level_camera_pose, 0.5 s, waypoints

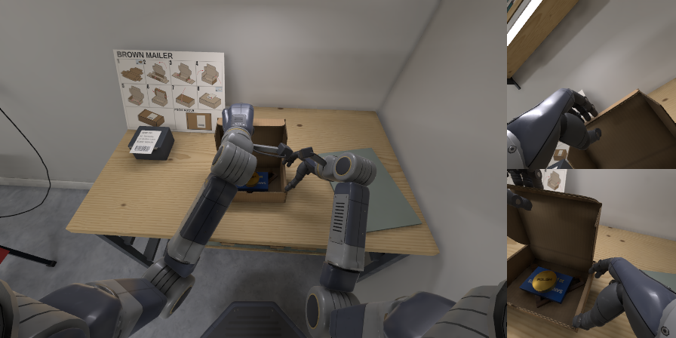R 111 548 408, -51 86 1, 6 3 100, 85, tips 18 -4 124, 26 96 125, 6 95 125, -10 41 65, -22 39 58. L -20 404 474, 1 78 62, -1 62 -78, 22, tips 15 -28 124, 23 -65 126, 4 -65 125, -13 -63 122, -27 -64 109. Base. Head 0 52. Camera 1473, 0 79 62, 100 0 0
R528637352449586501506503600085t500500500i500500500m500500500r500500500l500500500 L495601368501578562499562422022t500500500i500500500m500500500r500500500l500500500 B500500500 E500500

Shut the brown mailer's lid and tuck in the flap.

R527640352450586500506503600082t497503501i498499500 L496608372507597524500525403079t500528500i498470499m500471500r501469500l499470498
